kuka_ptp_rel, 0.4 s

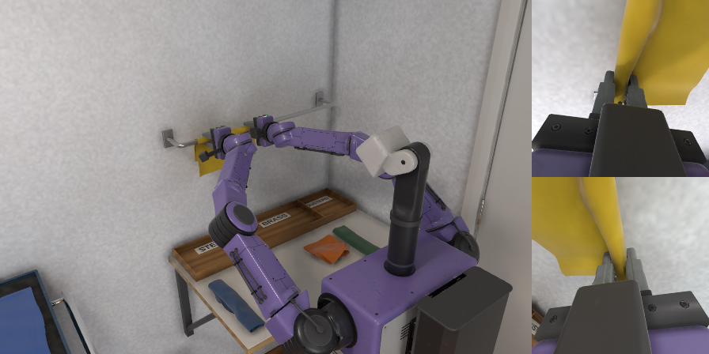R joints 140 -6 23 55 -76 -26 -8, 791 -78 450, 99 1 -17, 17 0 99, 19. L joints 125 10 65 56 -107 -50 -7, 789 82 450, 99 1 -17, -17 0 -99, 18. Torso joints 679. Base. Camera -462 694 1001, 74 -49 -45, -57 -82 -3

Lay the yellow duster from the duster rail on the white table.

R: PTP_REL {A1 1.26, A2 0.50, A3 0.58, A4 2.12, A5 -2.02, A6 -0.38, A7 2.17}
R: GRIP(15.9)
L: PTP_REL {A1 0.84, A2 0.89, A3 -0.21, A4 2.08, A5 -0.21, A6 -0.71, A7 1.25}
L: GRIP(16.4)
